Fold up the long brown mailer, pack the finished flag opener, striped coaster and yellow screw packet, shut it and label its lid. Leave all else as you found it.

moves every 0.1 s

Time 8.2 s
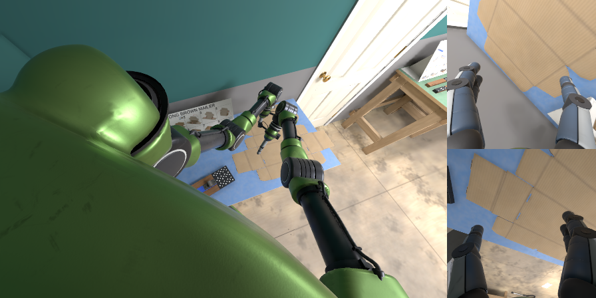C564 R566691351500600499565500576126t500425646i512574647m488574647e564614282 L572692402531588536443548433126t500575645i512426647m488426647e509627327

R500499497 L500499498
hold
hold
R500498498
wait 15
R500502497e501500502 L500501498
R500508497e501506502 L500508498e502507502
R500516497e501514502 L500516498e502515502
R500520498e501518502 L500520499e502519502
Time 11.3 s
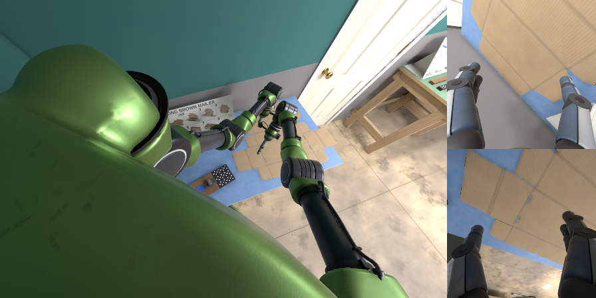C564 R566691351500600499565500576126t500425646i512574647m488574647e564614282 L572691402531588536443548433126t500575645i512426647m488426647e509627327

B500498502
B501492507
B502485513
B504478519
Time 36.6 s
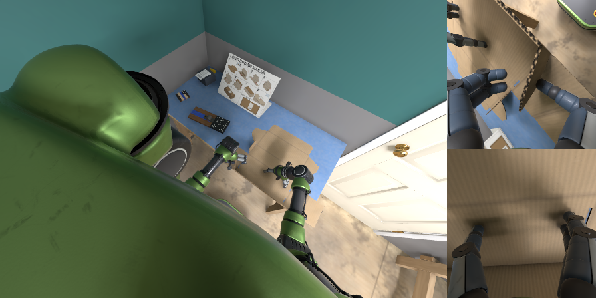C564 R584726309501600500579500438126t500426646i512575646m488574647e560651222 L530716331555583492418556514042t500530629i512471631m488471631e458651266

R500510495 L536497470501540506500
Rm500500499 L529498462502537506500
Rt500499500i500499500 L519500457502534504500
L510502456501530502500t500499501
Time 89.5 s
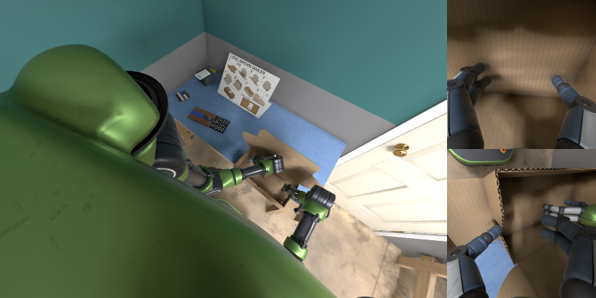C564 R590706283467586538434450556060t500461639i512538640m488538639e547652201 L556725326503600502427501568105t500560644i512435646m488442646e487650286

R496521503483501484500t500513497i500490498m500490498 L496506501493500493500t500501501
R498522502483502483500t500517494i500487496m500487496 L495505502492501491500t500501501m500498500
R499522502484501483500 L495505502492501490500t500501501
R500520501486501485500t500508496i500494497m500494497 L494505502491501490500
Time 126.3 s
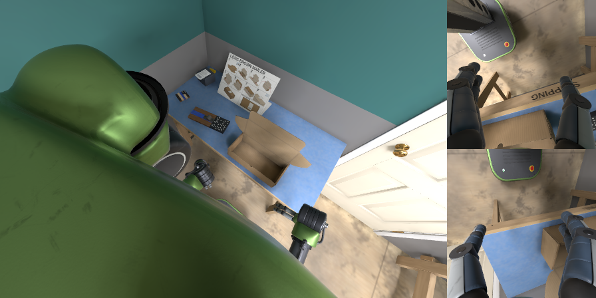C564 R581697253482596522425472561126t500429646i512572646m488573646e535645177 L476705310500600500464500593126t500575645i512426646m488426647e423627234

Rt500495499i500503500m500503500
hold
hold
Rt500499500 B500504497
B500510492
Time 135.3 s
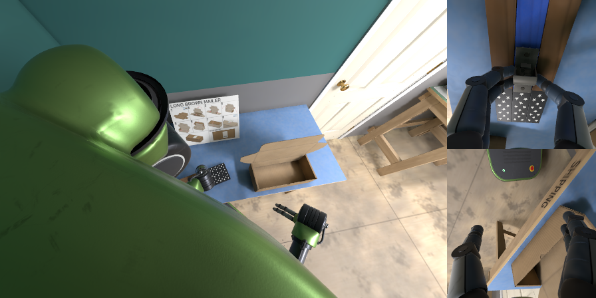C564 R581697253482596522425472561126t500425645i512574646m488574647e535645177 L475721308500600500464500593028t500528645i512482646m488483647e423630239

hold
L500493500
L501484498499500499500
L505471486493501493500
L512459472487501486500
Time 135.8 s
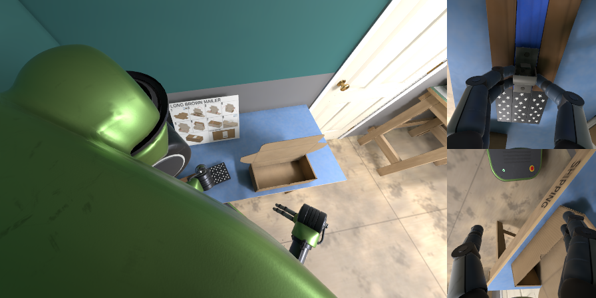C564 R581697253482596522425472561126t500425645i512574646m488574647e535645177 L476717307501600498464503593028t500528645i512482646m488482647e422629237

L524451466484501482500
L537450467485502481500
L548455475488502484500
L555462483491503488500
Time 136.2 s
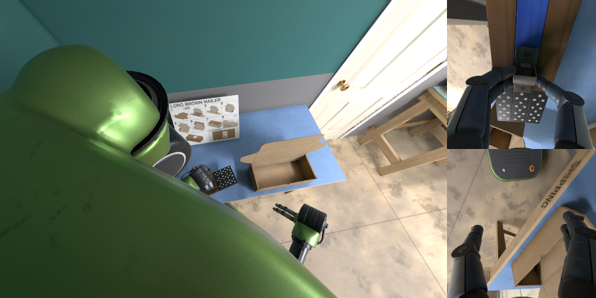C564 R581697253482596522425472561126t500425645i512574646m488574647e534645178 L485703297520596482468524592028t500528645i512482646m488482647e419624234

L561468490493503492500
L567472495496503495500
L572475498498503497500
L575478501
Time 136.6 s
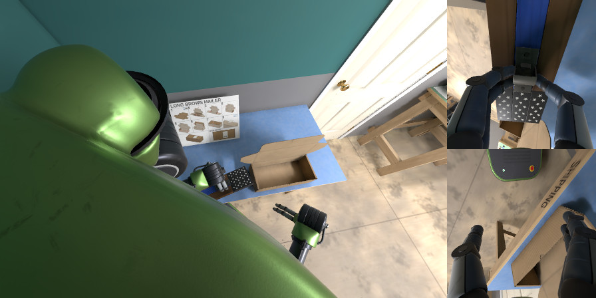C564 R582697253482596522425473561126t500425645i512574646m488574647e535645177 L505693293526594476472531591028t500528645i512482646m488482647e417633258

L575480503501503500500
L575483506502503502500
L574485508503503503500
L574487511504503503500
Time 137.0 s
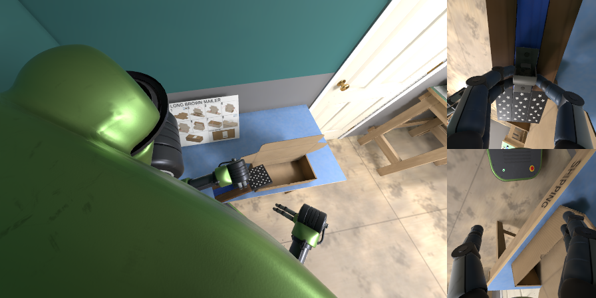C564 R581697253482596522425472561126t500425645i512574646m488574647e534645177 L528688295524594477475529592028t500528645i512482646m488482647e437647272

L574488513505503504500
L574489514505503504500
L573491516506503505500
L573493518507504506500
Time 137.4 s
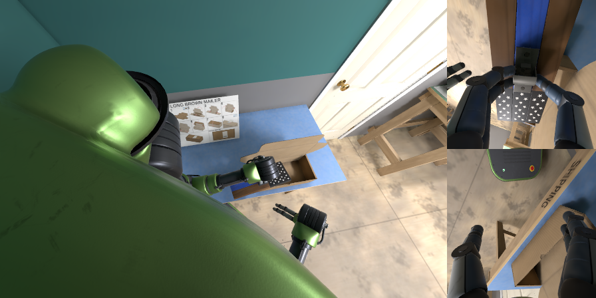C564 R581697253482596522425473561126t500425645i512574646m488574647e534645177 L552686300519597482477522595028t500528645i512482646m488482647e464652279

L572495520508504507500
L571497523509504508500
L568500525510504508500
L563503527510505509500
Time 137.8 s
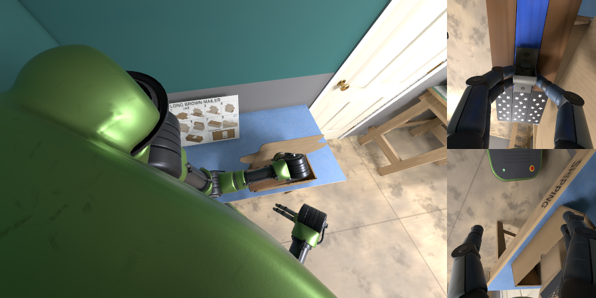C564 R581697253482596522425472561126t500425645i512574646m488574647e534645177 L575686307509599490479512597028t500528645i512482646m488482647e490649283

L551505525509505508500
L538505522508504507500
L522503515
L510501508
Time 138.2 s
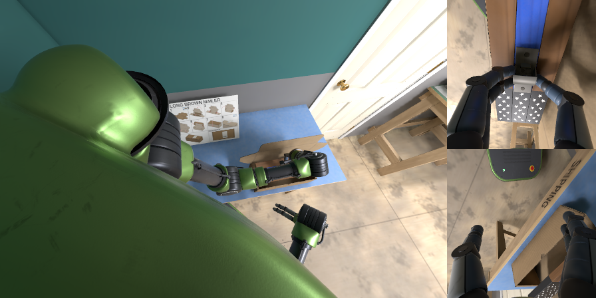C564 R581697253482596522426472561126t500425645i512574646m488574647e533645177 L589688314500600499483502599028t500527644i512482647m488482647e507643285

hold
hold
hold
hold
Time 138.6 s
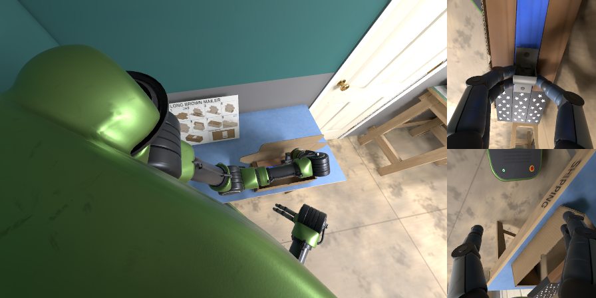C564 R581697253482596522426472561126t500425645i512574646m488574647e534645177 L590688315500600500484501599028t500527644i512482647m488482647e508643285

Lt500477492i500519492m500522491
hold
hold
hold
L499505497
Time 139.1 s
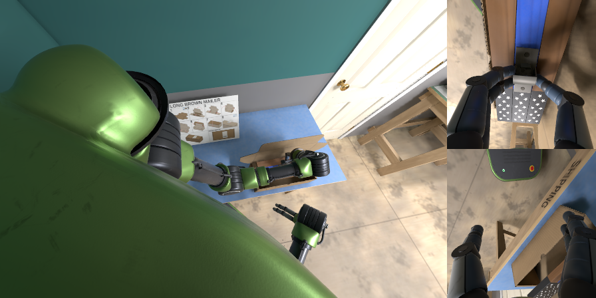C564 R581697253482596522426472561126t500425645i512574646m488574647e534645177 L590688315500600500484501599028t500528645i512482647m488482647e508643285

L501514495
L501528494
L501539496
L500547498
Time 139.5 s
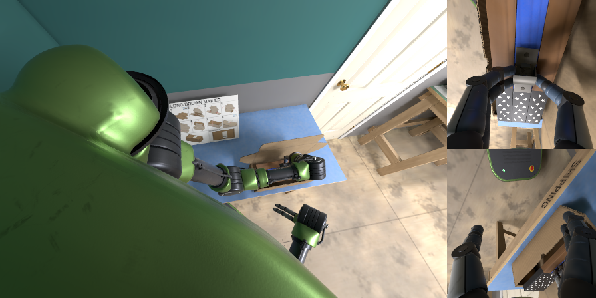C564 R581697253482596522426472561126t500425645i512574646m488574647e534645177 L591697313500600500484500599028t500528645i512482647m488482647e508643285

L499550499
L498549500
L498546500
L498538500
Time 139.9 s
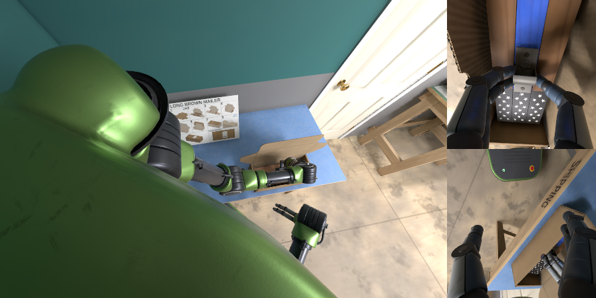C564 R581697253482596522426472561126t500425645i512574646m488574647e534645177 L591714313500600499484501599028t500528645i512482647m488483647e509643285

L499529500t500483495i500515494m500517493
L499517499t500494498i500505498m500506498
Lt500501500i500499500m500499500
Lt500502500i500498500m500498500
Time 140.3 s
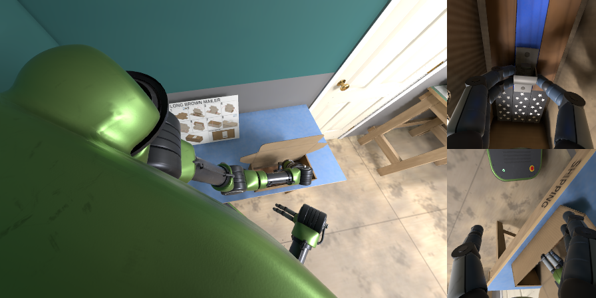C564 R581697253482596522426472561126t500425645i512574646m488574647e534645177 L591720313500600499484501599032t500530645i512481647m488481647e510642285

Lt500502500i500497500m500497500
Lt500503500i500496500m500496500
Lt500510500i500486500m500485500
Lm500487500
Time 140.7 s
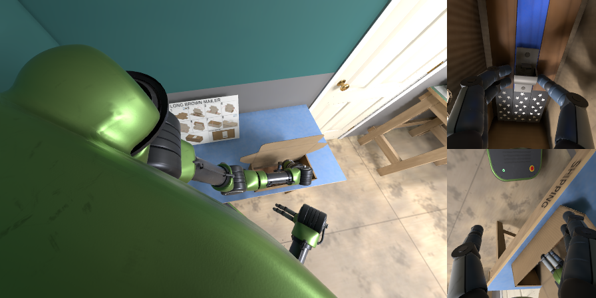C564 R581697253482596522426472561126t500425645i512574646m488574647e534645177 L591720313500600500484501599047t500536645i512473647m488472647e511642285

Lt500504501
Lt500498501
Lt500495501
hold
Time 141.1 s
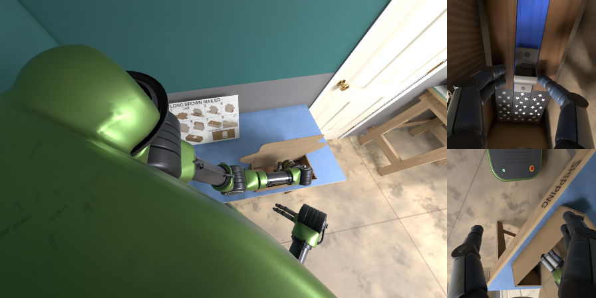C564 R581697253482596522426472561126t500425645i512574646m488574647e534645177 L591720313500600500484500599053t500536646i512466647m488466647e511642285

Lt500498500
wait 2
L499493500
L499484500
L499467500
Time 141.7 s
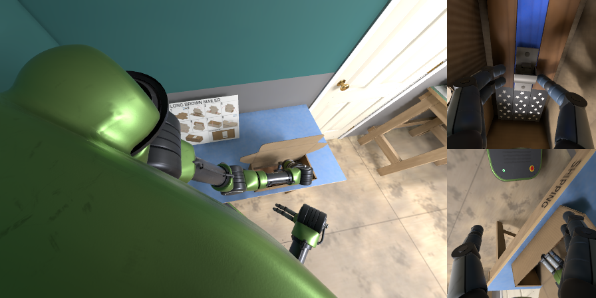C564 R581697253482596522426472561126t500425645i512574646m488574647e534645177 L591718313500600500484500599051t500535646i512466647m488466647e510642285

L497453500t500504500i500496500m500496500
L492443499
L482443497
L458456491500500498500
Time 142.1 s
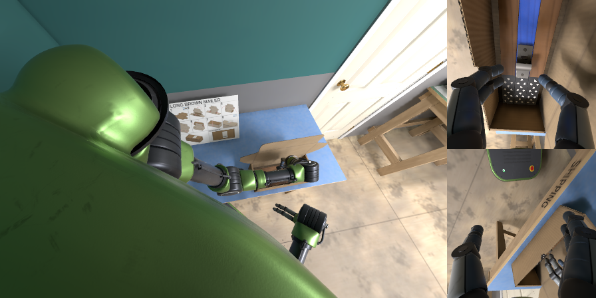C564 R581697253482596522426472561126t500425645i512574646m488574647e534645177 L589703313501600500484500599058t500538646i512463647m488463647e506644284

L434472486500500495500
L414486483501498493500
L405494482501496492500
L402499482500494493500
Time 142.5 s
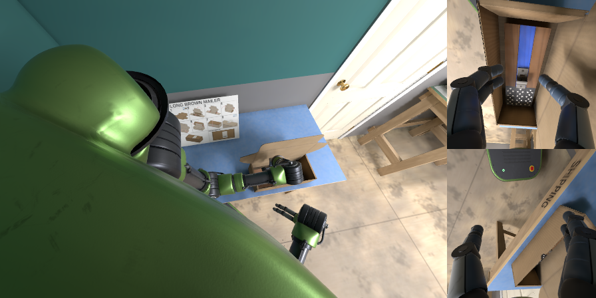C564 R581697253482596522426472561126t500425645i512574646m488574647e534645177 L567695309508600500482501598059t500538646i512463647m488463647e481651281

L402502484500492494500
L403505491500486495500
L404506500500480496500t500504500i500496500m500496500
L407508515499472497500
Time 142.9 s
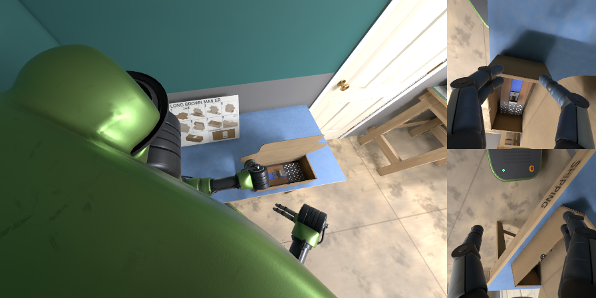C564 R581697253482596522426472561126t500425645i512574646m488574647e534645177 L537697306514599502470503595060t500539646i512462647m488462647e449650277

L411509527499465498500
L415511537499459499500t500505500i500495500m500495500
L419511544499456500500
L426512552499455501500t500507500i500493500m500493500
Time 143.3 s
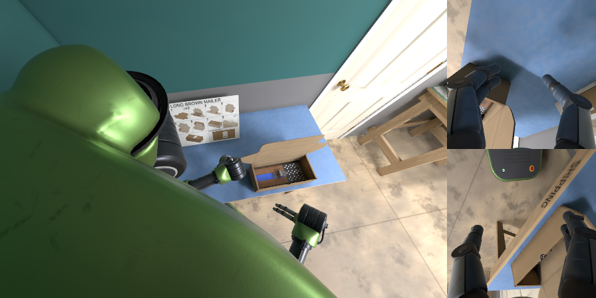C564 R581697253482596522425472561126t500425645i512574646m488574647e535645177 L510700317515599506434506575071t500545646i512457647m488457647e435645264

L433511559499456502500t500503500i500497500m500497500
L440512567498456503500t500507500i500493500m500493500
L443511573498456503500t500504500i500496500m500496500
L439511572497455503500t500508500i500492500m500492500
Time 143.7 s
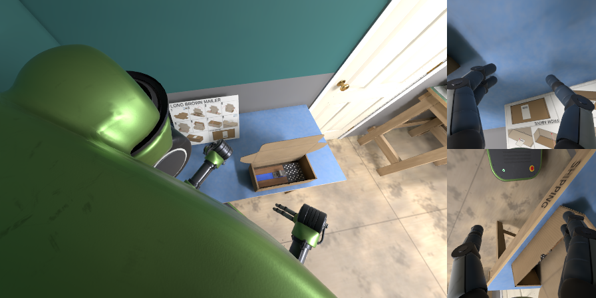C564 R581697253482596522425472561126t500425645i512574646m488574647e534645178 L490703337510599510407506536084t500551646i512450647m488450647e451647255

L431510566496455503500t500504500i500496500m500496500
L421508551496456503500t500508499i500492499m500492499
L413507536496458503500t500504499i500495499m500495499
L407505523496460502500t500508500i500492500m500492500
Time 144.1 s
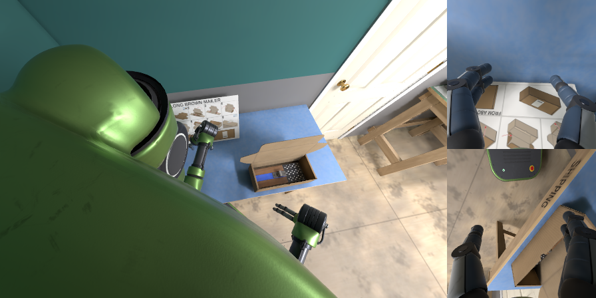C564 R581697253482596522425472561126t500425645i512574646m488574647e534645177 L466706354504600508401505488099t500558645i512443646m488443647e466651267

L405505514496461502500t500503500i500497500m500497500
L405505501496462501500t500505500i500495500m500495500
L407505488496462501500
L411505471496463501500
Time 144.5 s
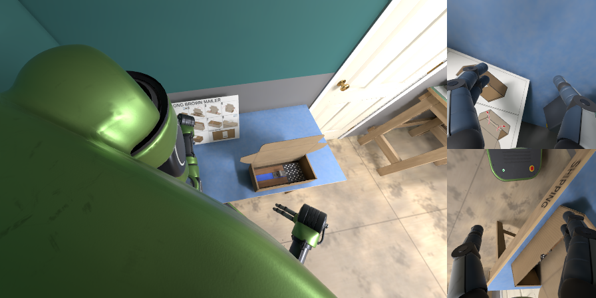C564 R581697253482596522425472561126t500425645i512574646m488574647e534645177 L437708356501600505414503449110t500564645i512437646m488437647e468652278

L417505456496464501500
L423505444497465500500
L429505436497466500500
L437506429498467500500
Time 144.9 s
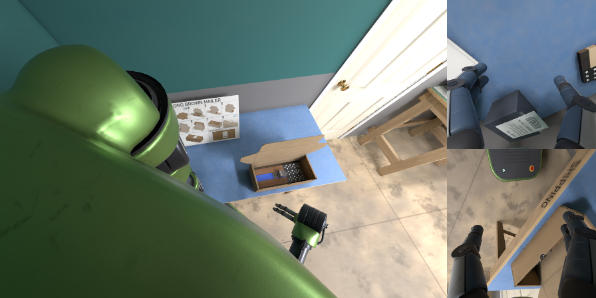C564 R581697253482596522425472561126t500425645i512574646m488574647e535645177 L412710341501600502440502420111t500565645i512436646m488436647e467652281

L445506423498467501500
L455506419499469501500
L462506420499471501500
L471505431499476501500
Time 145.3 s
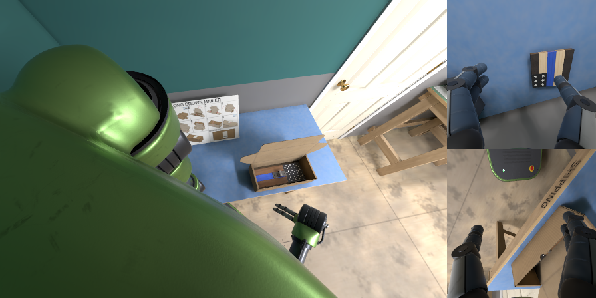C564 R581697253482596522425472561126t500425645i512574646m488574647e535645177 L396712317501600501471501404111t500565645i512436646m488436647e468652280

L478504446499481501500
L487502466499488501500
L493501482
hold
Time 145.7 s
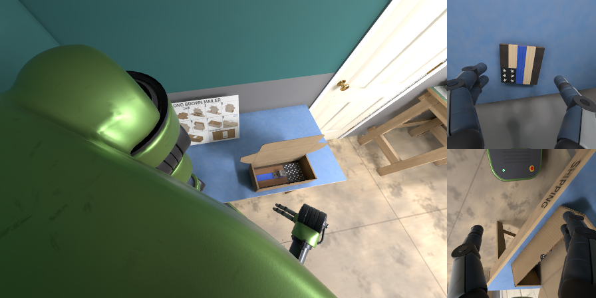C564 R581697253482596522425472561126t500425645i512574646m488574647e535645177 L390713303500600501488501401111t500565645i512436646m488436647e468652280

hold
L500500499499500500500
hold
L499502500
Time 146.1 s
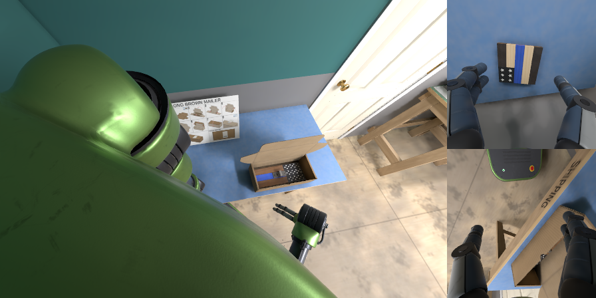C564 R581697253482596522425472561126t500425645i512574646m488574647e535645177 L390713303500600500488500401111t500565645i512436646m488436647e468652280

L499508502
L498517504
L499527504
L499532503
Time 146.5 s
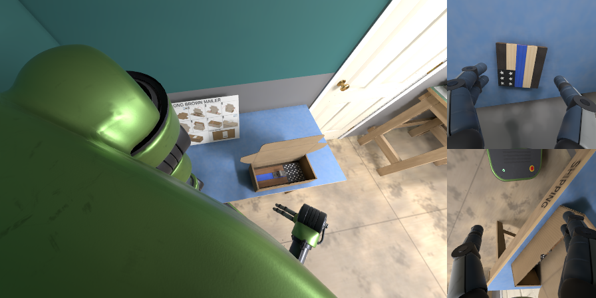C564 R581697253482596522425472561126t500425645i512574646m488574647e535645177 L390719304500600500488500401111t500565645i512436646m488436647e467652280

L500529502
L500521501
hold
hold
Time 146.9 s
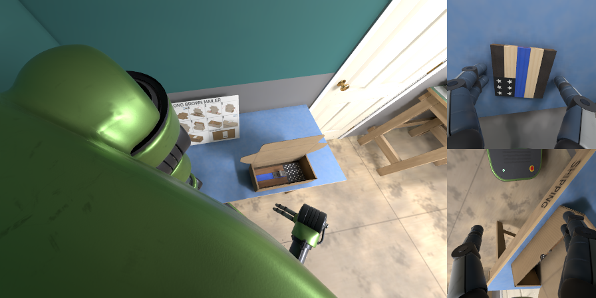C564 R581697253482596522425472561126t500425645i512574646m488574647e535645177 L389726304500600500488500401111t500565645i512436646m488436647e465652281

hold
Lt500492500i500508500m500507500
Lt500488500i500513500m500512500
Lt500488500i500513500m500512500
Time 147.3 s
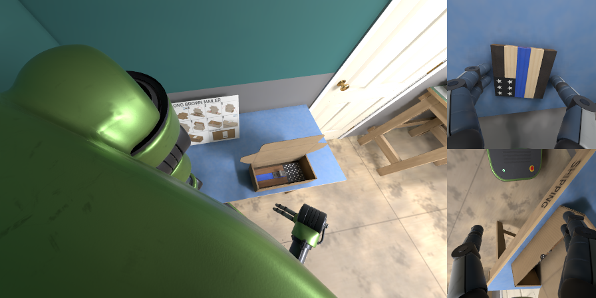C564 R581697253482596522425472561126t500425645i512574646m488574647e535645177 L389726304500600500488500401096t500556645i512445646m488443646e465652281

Lt500488500i500513500m500512500
Lt500488500i500513500m500513500
Lt500501500i500501500m500513500
Lt500494501i500505501m500504501
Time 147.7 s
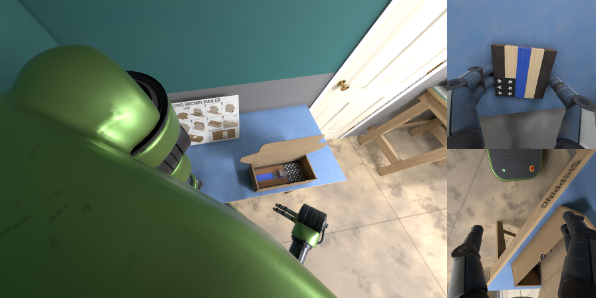C564 R581697253482596522425472561126t500425645i512574646m488574647e535645177 L389726304500600500488500401087t500553645i512448646m488449646e465652281

Lt500487500i500510501m500508501
Lt500478499i500515501m500512501
Lt500480499i500515500
Li500516500m500514500
Li500517500
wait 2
L500494500
L502486502499501500500
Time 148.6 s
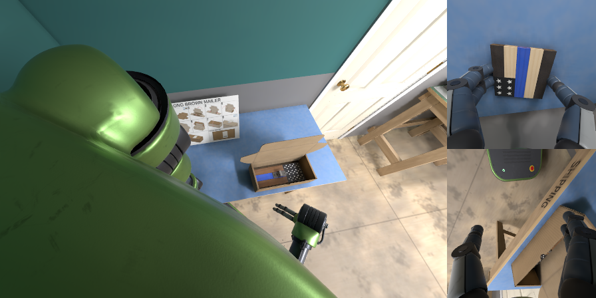C564 R581697253482596522425472561126t500425645i512574646m488574647e535645177 L390726304500600500488500401085t500550645i512449646m488448646e466652281

L512472517500508500500
L525462534500516500500
L535462552501523500500
L541469562501526500500
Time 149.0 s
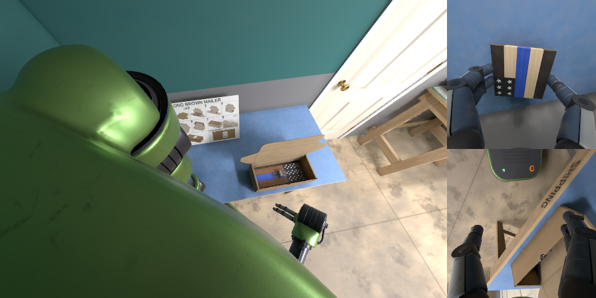C564 R581697253482596522425473561126t500425645i512574646m488574647e535645177 L395716313500600500475500403085t500550645i512449646m488448646e469652279

L543477568501528501500
L546482569501529501500
L550486566502530501500
L555487563503531500500
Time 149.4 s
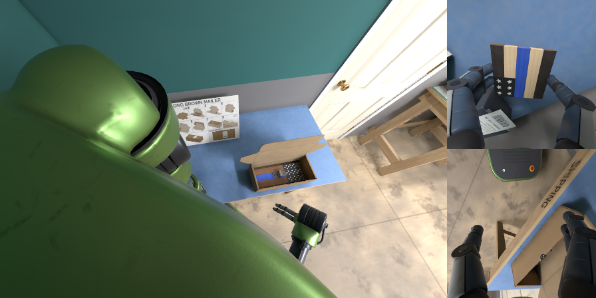C564 R581697253482596522425473561126t500425645i512574646m488574647e535645177 L409709334498600501447499415085t500550645i512449646m488448646e469652278

L561489558503531500500
L565490554503532500500
L571491543504533500500
L576491532504535499500
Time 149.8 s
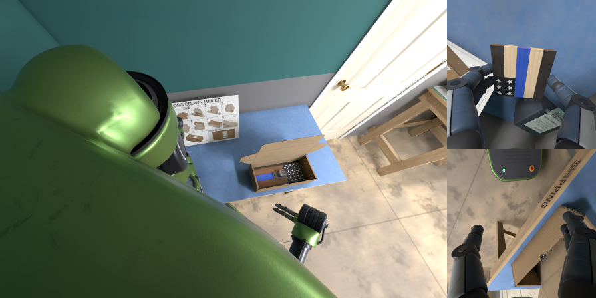C564 R581697253482596522425473561126t500425645i512574646m488574647e535645177 L429706351498600504421500438085t500550645i512449646m488448646e469652278

L581492516504535499500
L584492504504535499500
L585493495505535499500
L584493490505535498500
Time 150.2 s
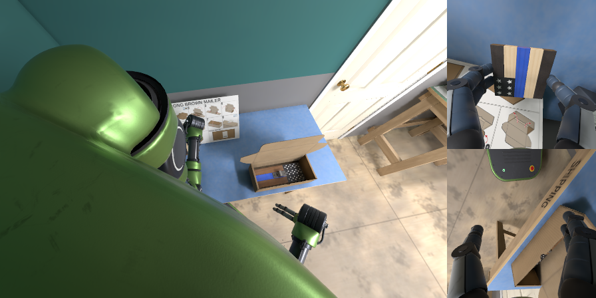C564 R581697253482596522425473561126t500425645i512574646m488574647e534645177 L455704355500600508404502472085t500550645i512449646m488448646e468652270

L580493479505537498500
L575492468504539498500
L567492453504541497500
L558491441503542497500
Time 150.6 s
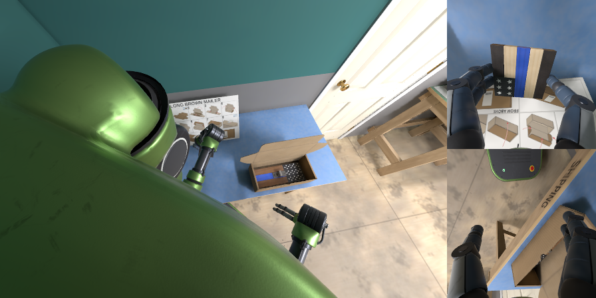C564 R581697253482596522425472561126t500425645i512574646m488574647e534645177 L480701347504599512401503513085t500550645i512449646m488448646e459650260

L552491434503543497500
L550491431502543497500
L552491434501542497500
L556492438501541498500
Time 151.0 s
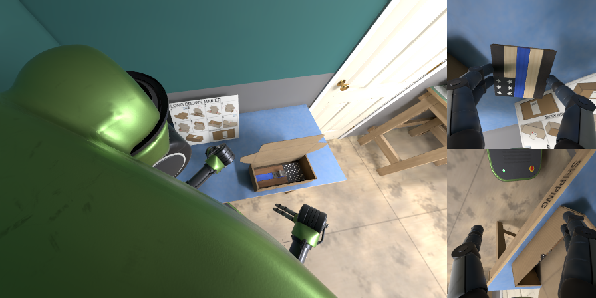C564 R581697253482596522425472561126t500425645i512574646m488574647e534645178 L497698327511599511417503556085t500550645i512449646m488448646e439644255

L561493443500539499500
L566494447499538500500
L571494452499537500500
L574494457499535501500
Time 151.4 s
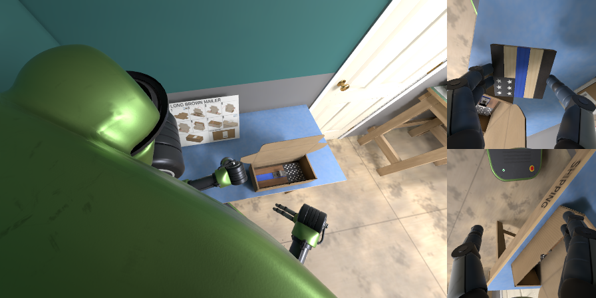C564 R581697253482596522425472561126t500425645i512574646m488574647e535645177 L517696309515599506448503585085t500550645i512449646m488448646e434645271

L578494468499531503500
L582495482499526505500
L584498498499520507500
L584502512499514508500
